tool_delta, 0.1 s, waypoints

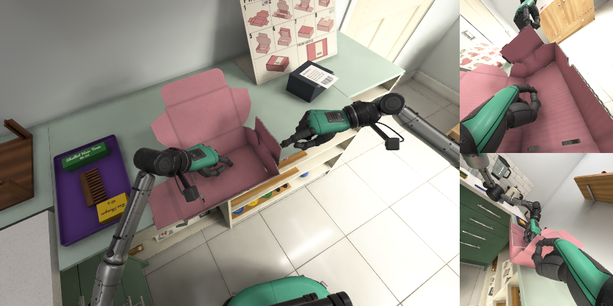R 174 485 341, -48 88 -4, -87 -48 -7, 0, tips 33 78 94, 28 111 122, 6 40 64, -10 38 59, -22 37 54. L -69 559 299, 5 100 6, -76 8 -65, 0, tips 33 -78 94, 29 -110 121, 6 -40 64, -10 -37 59, -22 -38 54. Base. Camera 1464, -2 83 56, 100 3 0

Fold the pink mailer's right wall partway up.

R527492478515501499500t500501500i500501499m500500500r500499500l500501501 L501507516493500501500t500500500i499529506m500500500r500500500l500500500 B500500500
